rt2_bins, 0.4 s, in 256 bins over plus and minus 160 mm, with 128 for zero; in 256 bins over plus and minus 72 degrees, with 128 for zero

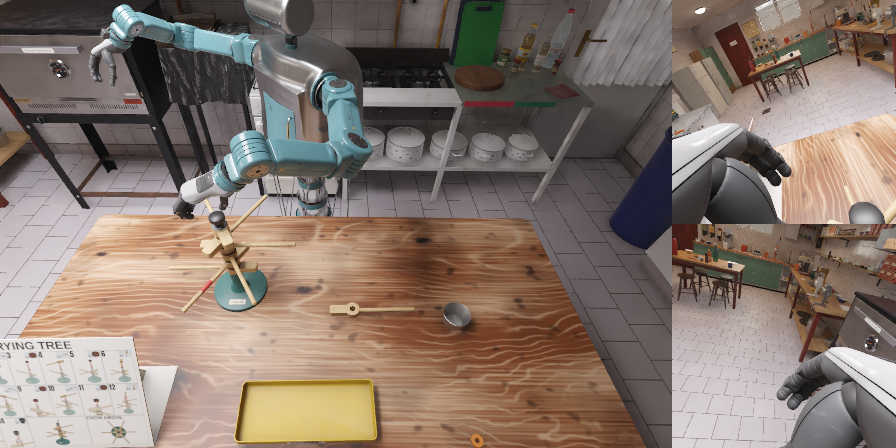R 557 -407 442, 39 20 -90, 45 -89 0, 56, tips 15 11 124, 21 82 125, 4 83 125. L 558 394 430, -4 -34 -94, -93 34 -9, 54, tips 15 -12 124, 21 -81 125, 4 -82 126. Base. Camera 691 1017 979, -44 -53 -73, -78 63 0

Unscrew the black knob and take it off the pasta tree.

0 128 128 128 128 128 128 106 128 128 128 128 128 128 128 128 128 120 98 103 150 124 94 111 128 128 128 128 128 128 128 128 128 128 128 128
